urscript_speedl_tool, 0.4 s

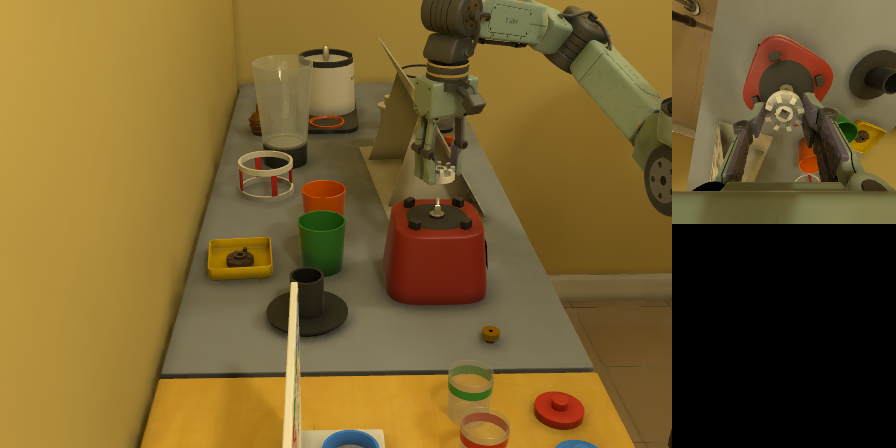R 166 495 1198, -1 100 1, -89 -1 -46, 46. Base. Camera 700, 0 45 90, 100 0 0

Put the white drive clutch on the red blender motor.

speedl(in_tool([0.006, 0.007, 0.049, -0.01, 0.02, -0.04]), a=5)
rq_move(183)
set_base([0.000, 0.000, 0.000])
